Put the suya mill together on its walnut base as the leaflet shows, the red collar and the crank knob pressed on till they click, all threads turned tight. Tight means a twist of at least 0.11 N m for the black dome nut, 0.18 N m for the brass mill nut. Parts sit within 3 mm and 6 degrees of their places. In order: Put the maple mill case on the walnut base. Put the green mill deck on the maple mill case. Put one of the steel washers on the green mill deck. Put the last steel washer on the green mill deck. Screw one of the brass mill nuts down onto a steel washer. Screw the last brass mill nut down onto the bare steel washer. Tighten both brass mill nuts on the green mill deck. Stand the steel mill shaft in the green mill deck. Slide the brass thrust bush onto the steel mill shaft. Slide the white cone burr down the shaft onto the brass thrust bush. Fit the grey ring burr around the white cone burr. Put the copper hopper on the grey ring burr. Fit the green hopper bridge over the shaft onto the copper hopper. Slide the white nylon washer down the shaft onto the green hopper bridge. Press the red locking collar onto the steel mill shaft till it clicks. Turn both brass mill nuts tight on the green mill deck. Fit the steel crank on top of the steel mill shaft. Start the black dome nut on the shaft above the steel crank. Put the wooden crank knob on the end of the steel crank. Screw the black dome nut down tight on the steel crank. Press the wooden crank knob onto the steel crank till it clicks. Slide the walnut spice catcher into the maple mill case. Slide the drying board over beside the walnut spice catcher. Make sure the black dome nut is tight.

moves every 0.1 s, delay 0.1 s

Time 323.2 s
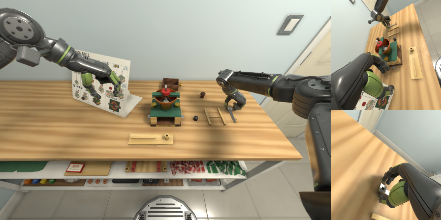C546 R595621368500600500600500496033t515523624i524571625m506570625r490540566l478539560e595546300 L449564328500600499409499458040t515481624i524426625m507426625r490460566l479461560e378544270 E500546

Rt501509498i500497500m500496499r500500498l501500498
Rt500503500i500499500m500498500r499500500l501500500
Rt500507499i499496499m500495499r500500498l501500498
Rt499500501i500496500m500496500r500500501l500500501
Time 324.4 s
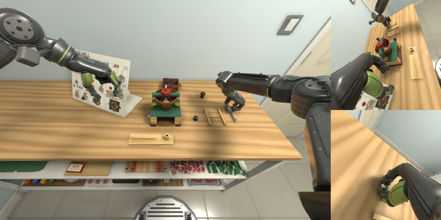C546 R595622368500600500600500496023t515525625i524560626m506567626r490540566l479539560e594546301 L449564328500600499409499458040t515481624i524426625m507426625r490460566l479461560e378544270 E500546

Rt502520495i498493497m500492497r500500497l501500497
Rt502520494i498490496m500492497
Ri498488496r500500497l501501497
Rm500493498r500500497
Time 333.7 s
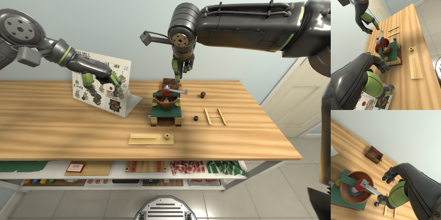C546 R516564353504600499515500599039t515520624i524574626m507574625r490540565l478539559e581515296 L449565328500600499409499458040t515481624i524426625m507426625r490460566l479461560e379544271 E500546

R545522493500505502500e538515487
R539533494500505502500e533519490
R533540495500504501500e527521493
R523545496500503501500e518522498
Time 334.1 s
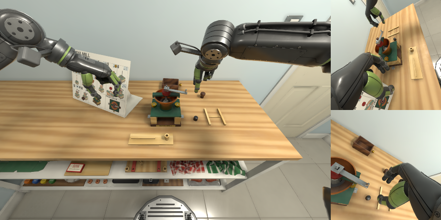C546 R535573350500600499523501597039t515520624i524574626m507574625r490540565l478539559e598520290 L449565328500600499409499458040t515481624i524426625m507426625r490460566l479461560e378544271 E500546

R513549497e510523503
R506548498e503522507
R502544499e500521509
R500538499e498518509
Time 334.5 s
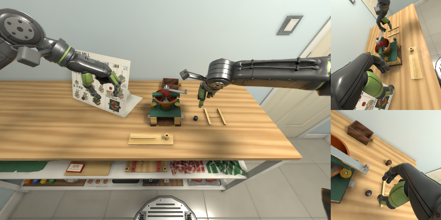C546 R542594350499600499525501597039t515520624i524574626m507574625r490540565l478539559e603530290 L449565328500600499409499458040t515481624i524426625m507426625r490460566l479461560e378544271 E500546

R500532498e498515507
R501526498e496511506
R501520499e497510505
R500511500
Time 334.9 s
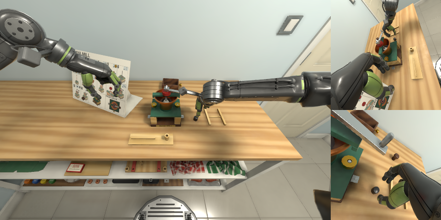C546 R542610349499600499525501597039t515520624i524574626m507574625r490540565l478539559e603536293 L449565328500600499409499458040t515481624i524426625m507426625r490460566l479461560e378544270 E500546

hold
R501499499
hold
hold
R500507499
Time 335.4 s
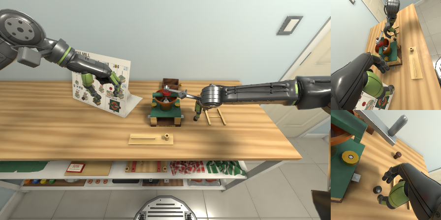C546 R542613349499600499525501597039t515520624i524574626m507574625r490540565l478539559e602538294 L449565328500600499409499458040t515481624i524426625m507426625r490460566l479461560e378544271 E500546

R500518499501500500500t500502500i500497500m500498500
R500522499t500503500i500498500m500499500
R501518500t500501500
R501510499t500502500i500498500m500499500
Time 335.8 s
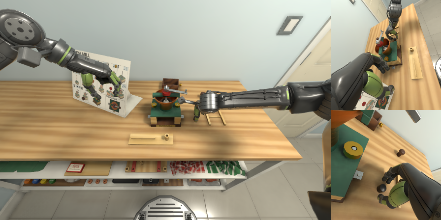C546 R542620350499600500525500597036t515522624i524572626m507573625r490540565l478539559e602542295 L449565328500600499409499458040t515481624i524426625m507426625r490460566l479461560e378544270 E500546

Rt500500501
Rt500503500i500498500m500498500r500501500
Rt500501500i500498500m500499500r500501501
Rt500505500i500494500m500495500
hold
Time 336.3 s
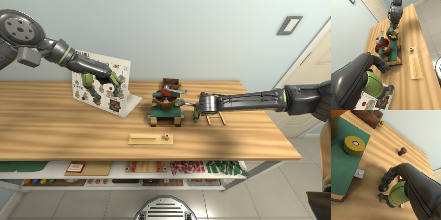C546 R542622349499600500525500597032t515523624i524570626m507571625r490540566l478539559e601544296 L449565328500600499409499458040t515481624i524426625m507426625r490460566l479461560e378544271 E500546

Rt500505500i500494500m500495500
Rt500505500i500494500m500495500
Rt500505500i500494500m500495500
Rt500499500i500499500m500495500
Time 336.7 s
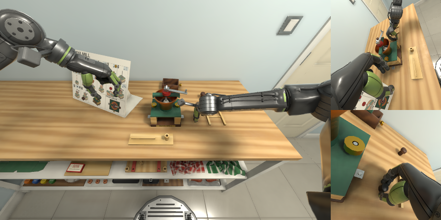C546 R542622349499600500525500597021t515528625i524563626m507565625r490541566l478539559e601544296 L449565328500600499409499458040t515481624i524426625m507426625r490460566l479461560e378544270 E500546

Rm500495500
Rt500500499m500495500
Rt500504499i500497499m499500500
Rt500510498i499495499m500499499r500500499
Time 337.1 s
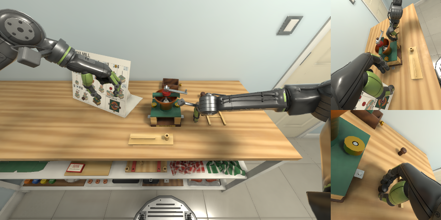C546 R542622349499600500525500597019t515527625i524562626m507559626r490541566l478539559e601544296 L449565328500600499409499458040t515481624i524426625m507426625r490460566l479461560e378544271 E500546

Rr500500497l501500497
Rt501509498i499495498m500497498
Rt501510498i499494498m499496498r500500497
Rt502511497i499493498m499495498r500500497l501501497
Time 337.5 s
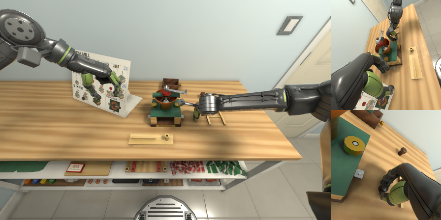C546 R542622349499600500525500597016t514529624i524561626m507560625r490540564l479539557e601544296 L449565328500600499409499458040t515481624i524426625m507426625r490460566l479461560e378544271 E500546

hold
Rr500500497l500501498
Rr500500497l500500498
hold
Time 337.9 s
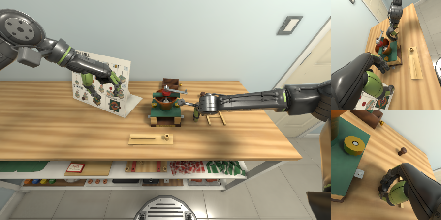C546 R542622349499600500525500597016t515530624i524561626m506560625r490540561l479540554e601544296 L449565328500600499409499458040t515481624i524426625m507426625r490460566l479461560e378544271 E500546

Rr500501497l500501498
R500500500
hold
R500499499
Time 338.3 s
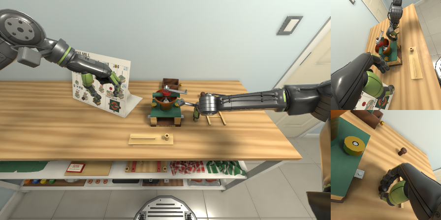C546 R542622350499600500525500597016t515530624i524561626m506559625r490541557l479541552e601544296 L449565328500600499409499458040t515481624i524426625m507426625r490460566l479461560e378544271 E500546

Rt501510498r500501499l500501499
hold
R500495499
R500480499e501488497
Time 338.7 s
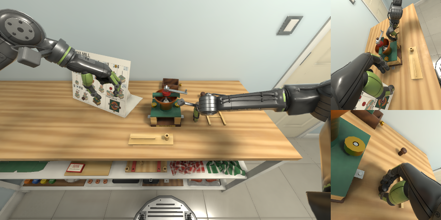C546 R542622350499600500525500597016t515529625i524561626m506559625r490542556l478542551e601544296 L449565328500600499409499458040t515481624i524426625m507426625r490460566l479461560e378544271 E500546

R501466499500498500500e504481493
R501459499500494500500e508480489
R500456499500490500500e511480486
R500452499500487500500e511479484
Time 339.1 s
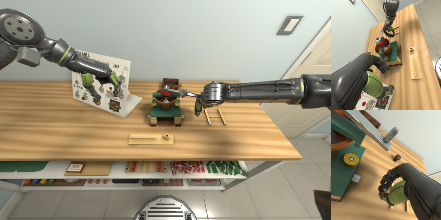C546 R542607350499600500519500598016t515529625i524561626m506559625r490542556l478542551e603537293 L449565328500600499409499458040t515481624i524426625m507426625r490460566l479461560e378544271 E500546

R500448499500486500500e510479483
R498447500500485500500e508482485
R493447500500485500500e503483489
R485450501500485500500e495483496
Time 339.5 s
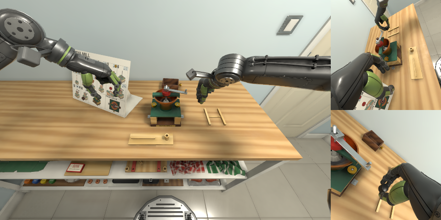C546 R541585350500600500497500600016t515529625i524561626m506559625r490542556l478542551e608528286 L449565328500600499409499458040t515481624i524426625m507426625r490460566l479461560e378544271 E500546

R476454502500486500500e487484503
R469458504500486500500t501511497i498493498m501497499r499501500e481485509
R463464504500486500500e477487512
R458474505500486501500e471490516
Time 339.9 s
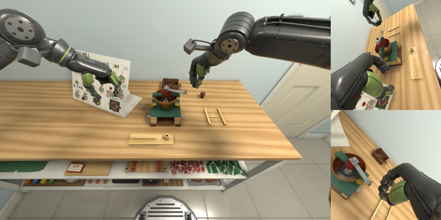C546 R529566351500600500476500597016t515529625i524561626m506560625r490543556l478542551e603521286 L449565328500600499409499458040t515481624i524426625m507426625r490460566l479461560e378544271 E500546

R455485505500486501500e469495518
R456497504500487500500e470500519
R461506504500489500500e473504518
R470508503501491501500e479506514
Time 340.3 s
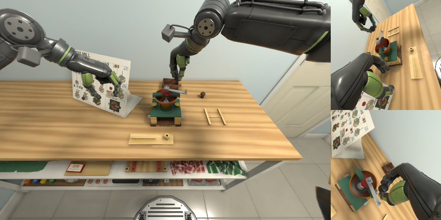C546 R510561353500600499456501590016t515529624i523561626m507560625r490543556l478542551e590518294 L449565328500600499409499458040t515481624i524426625m507426625r490460566l479461560e378544271 E500546

R479509502501493501500e486506509
R489512500
R496512499
hold
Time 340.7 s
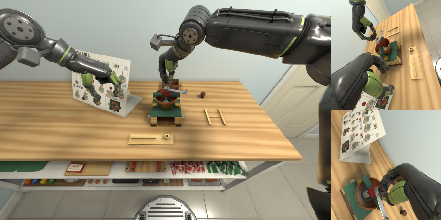C546 R501566354499600499449500586016t515529624i523561626m507560625r490543556l478542551e583520298 L449565328500600499409499458040t515481624i524426625m507426625r490460566l479461560e379544270 E500546

R501501499
hold
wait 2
R502500498
R503501498
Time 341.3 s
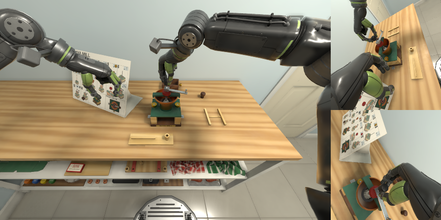C546 R501567355499600499449500586016t515529624i523561626m507560625r490543556l478542551e583521298 L449565328500600499409499458040t515481624i524426625m507426625r490460566l479461560e378544270 E500546

R503502498501500500500
R502504499
R501505499
R501505499
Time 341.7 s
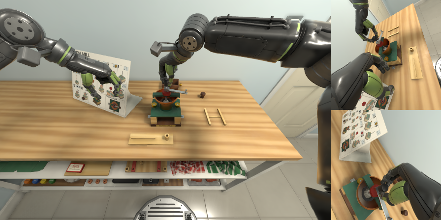C546 R502569354499600500449499586016t515529624i523561626m507560625r490543556l478542551e584522298 L449565328500600499409499458040t515481624i524426625m507426625r490460566l479461560e378544271 E500546

R501504499
R501504499
R501504499
hold
